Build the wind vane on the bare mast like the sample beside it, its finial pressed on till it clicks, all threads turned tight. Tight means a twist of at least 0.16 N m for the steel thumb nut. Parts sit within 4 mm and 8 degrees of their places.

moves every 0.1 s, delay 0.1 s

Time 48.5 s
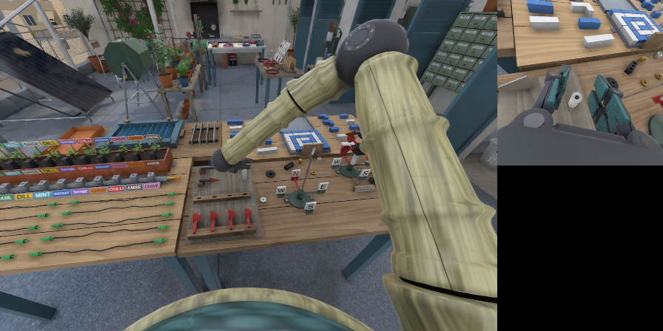C541 R497643416529564571592500462044e562520350

R501512499
R502520498e497514507
R501525498e497519509
R501523499
R500517499
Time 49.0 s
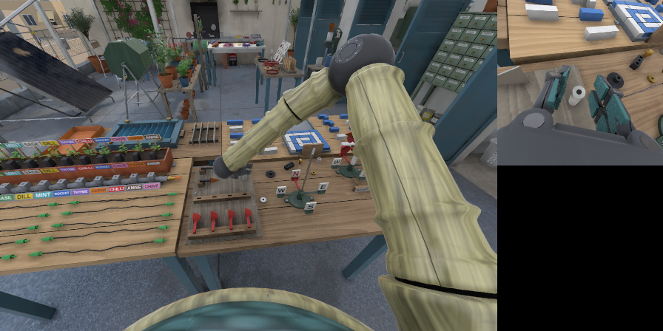C541 R497654415529564571592500462044e559527353

R500508500
R500503499
hold
hold
R500500500500500500470
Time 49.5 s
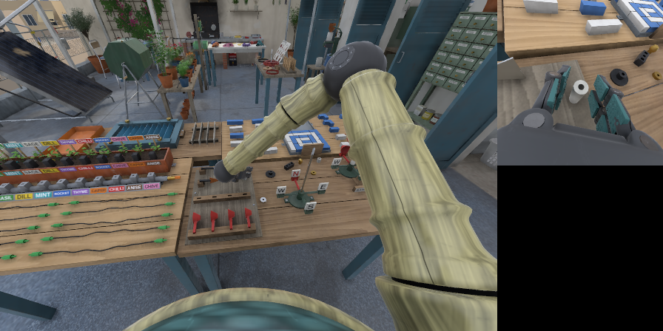C541 R498656415529564571592500462044e559528354

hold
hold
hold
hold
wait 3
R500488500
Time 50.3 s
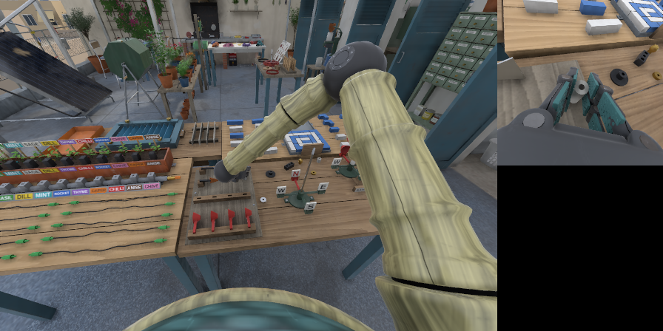C541 R498656415529564571592500462020e559528354

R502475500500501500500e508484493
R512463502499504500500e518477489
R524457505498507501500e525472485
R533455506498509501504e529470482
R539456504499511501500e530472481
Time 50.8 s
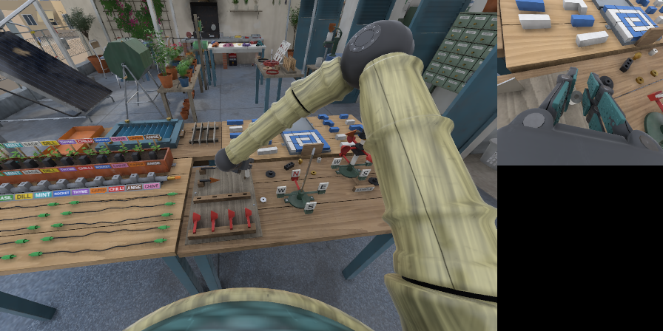C541 R505639416534566568589500455014e569515347

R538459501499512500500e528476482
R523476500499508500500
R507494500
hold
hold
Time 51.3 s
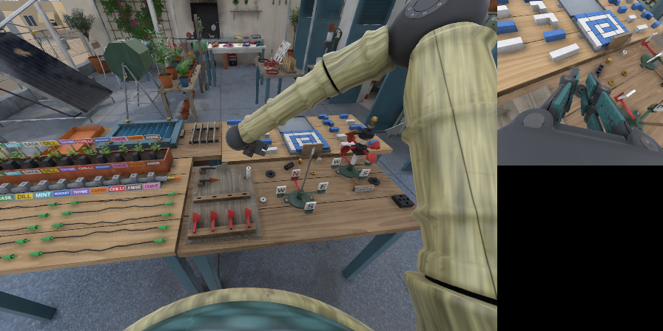C541 R518625417541567562583501444014e578508342

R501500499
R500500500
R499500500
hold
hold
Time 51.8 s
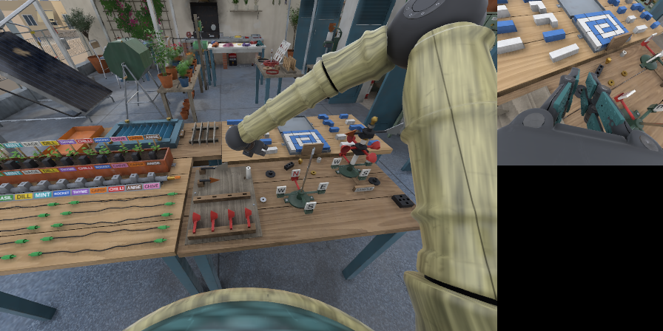C541 R518626417542567562583500444014e577508342

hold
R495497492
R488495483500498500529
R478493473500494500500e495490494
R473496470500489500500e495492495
